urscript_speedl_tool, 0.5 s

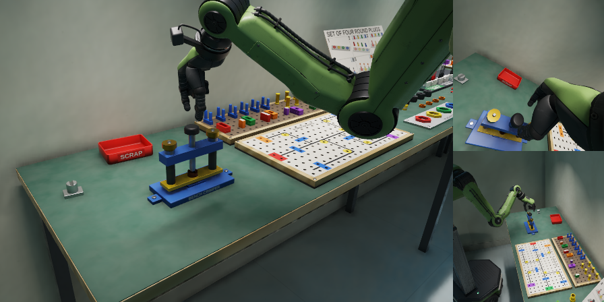R -63 233 697, 0 100 0, -46 0 89, 30, tips 15 16 124, 15 78 126, 6 43 75, -10 40 66. Base. Camera 1174, 1 42 91, 100 -2 0

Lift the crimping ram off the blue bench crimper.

speedl(in_tool([0.007, -0.005, 0.038, 0.00, 0.00, -0.09]), a=5)
rq_move(195)
set_thumb([0.000, 0.010, 0.000])
set_index([-0.001, -0.010, 0.001])
set_middle([0.000, 0.000, 0.000])
set_ring([0.000, 0.000, 0.000])
set_base([0.000, 0.000, 0.000])
